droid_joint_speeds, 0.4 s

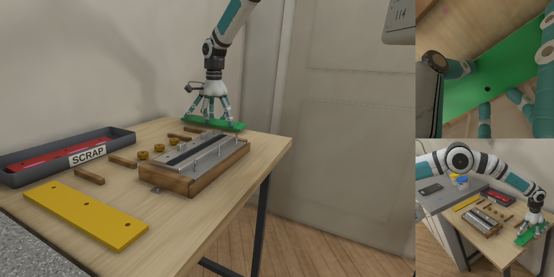R joints 47 76 55 0 49 63, 523 -504 28, 0 0 -100, -35 -94 0, 56, tips 0 -32 145, 100 -33 140, 22 31 145, -23 31 145, -94 -30 142. Torso joints 882. Base. Camera 368 396 258, 18 -93 -32, -98 -20 3

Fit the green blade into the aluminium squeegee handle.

[-0.01, -0.37, 0.39, 0.00, -0.05, -0.06, 0.75, 0.000, 0.006, -0.003, 0.000, 0.000, 0.000, -0.004, -0.002, 0.001, 0.003, 0.000, 0.000, 0.005, 0.001, 0.004, 0.000, 0.000, 0.000, 0.000]
